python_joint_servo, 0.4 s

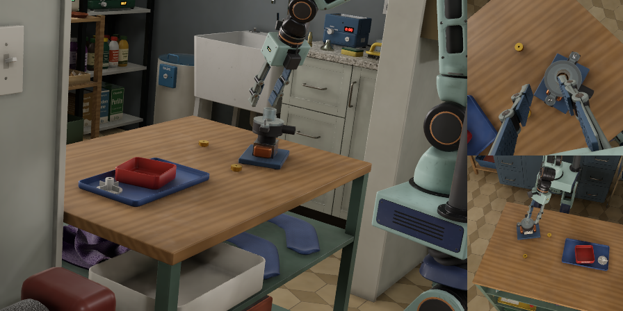R joints -9 5 6 116 -24 39 -132, 521 58 1056, 43 -14 -89, -29 -96 0, 48. Torso joints 324. Base. Camera -704 1561 1469, 63 -72 -28, -73 -67 10
arm.servo_j([-0.157, 0.083, 0.102, 2.021, -0.411, 0.674, -2.311])
arm.gripper.move(0.048)
torso.move(0.324)
base.move(0.000, 0.000, 0.000)

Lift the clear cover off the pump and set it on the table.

arm.servo_j([-0.129, 0.044, 0.058, 2.127, -0.548, 0.523, -2.221])
